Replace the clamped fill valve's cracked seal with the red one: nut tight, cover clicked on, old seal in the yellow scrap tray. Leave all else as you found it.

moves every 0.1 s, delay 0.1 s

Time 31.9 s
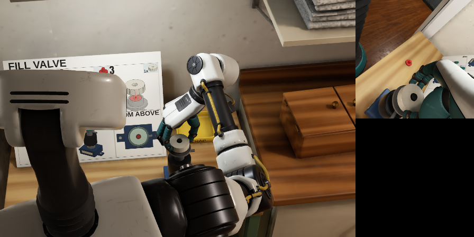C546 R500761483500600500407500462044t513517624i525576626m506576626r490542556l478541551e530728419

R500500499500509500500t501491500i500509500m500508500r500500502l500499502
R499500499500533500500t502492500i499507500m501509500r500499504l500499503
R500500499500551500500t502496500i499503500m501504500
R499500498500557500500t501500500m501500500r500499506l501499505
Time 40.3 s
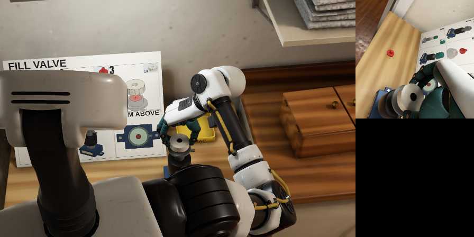C546 R500761483500600500400500490041t513518624i524575625m506574625r490541557l478541552e535729415

R500499498500476500500
R500497498500490500500t507538487r500502499
R500494498
R500495498
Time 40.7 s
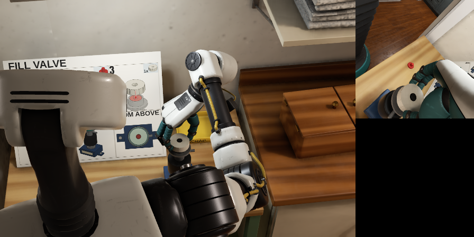C546 R500760483499600500409499459042t513518624i524575625m506574625r490543556l478542551e530728419

hold
R500499499
hold
hold
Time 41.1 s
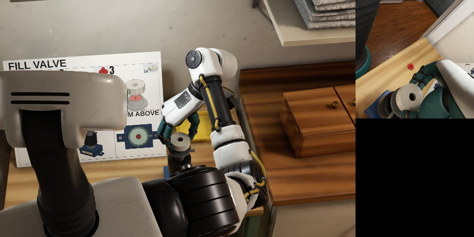C546 R501759482500600500409500460042t516518624i524575625m506573625r490543556l478542551e530727419

R499499499
R500490499500504500500
R501480500500509500500
R508479503501514500500
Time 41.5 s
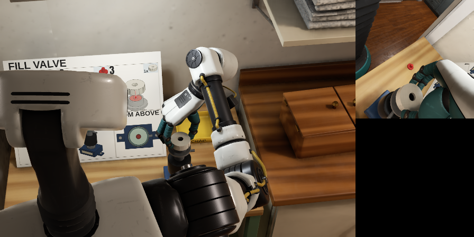C546 R501756483500600500407500463042t516518624i524575625m506573625r490543556l478542551e533726419

R515485505502518500500
R517491506502520501500
R516494507502520501500
R513497509502520500500t503539486
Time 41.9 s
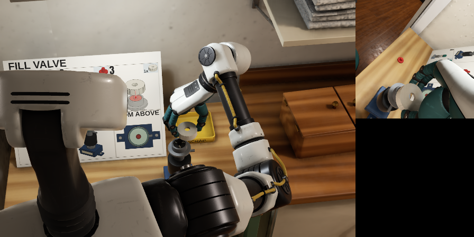C546 R507750485500600502401500487042t516518624i524575625m506573625r490543556l478542551e545723415

R511500509501520500500
R511505509501520500500
R511508509501520500500
R512512509501521500500
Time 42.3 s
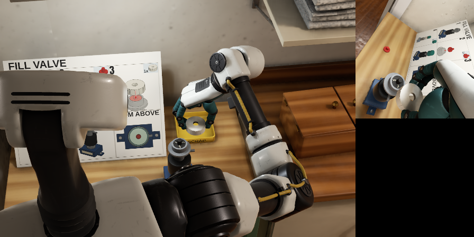C546 R512750489501600504401500515041t516518624i524575625m506573625r490543556l478542551e552721411

R512515509501521500500
R514519508501520500500
R515523508501520500500t502539487
R516527507500520500500
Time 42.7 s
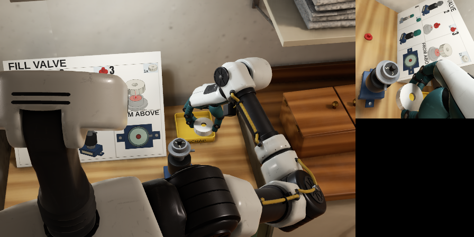C546 R518757493502600504410500543041t516518624i524575625m506573625r490543556l478542551e556722405

R517530506499520500500
R519534505499520500500
R521538505499520500500
R521542504499520501500
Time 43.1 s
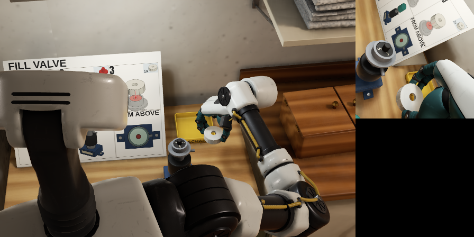C546 R525769495502600502426500567041t515518624i524574625m506573625r490543556l478542551e555726401

R520546504499520501500
R518549503499518501500
R513549502500515501500
R507540501500509500500
